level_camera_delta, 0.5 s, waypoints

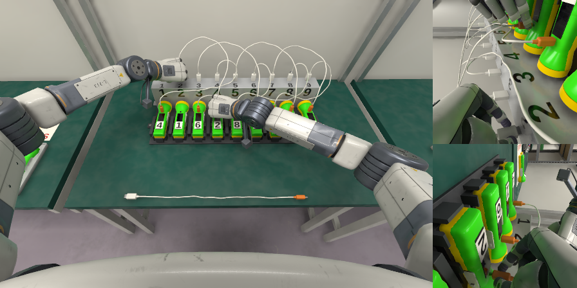R 5 533 539, -5 62 79, -100 -7 -1, 0, tips 15 37 123, 17 58 125, 7 45 63, -10 43 56, -22 42 51. L -141 473 650, 0 64 77, -100 6 -5, 4, tips 15 -33 124, 16 -59 125, 6 -45 62, -10 -43 56, -22 -42 51. Base. Head 0 55. Camera 605, 0 82 58, 100 0 0

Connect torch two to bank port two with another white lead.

R501507502501500500500t503515495i502483493m500500500r500499501l501499501 L499507504494500500496t505484495i503517493m500500500r500500500l500500500 B500500500
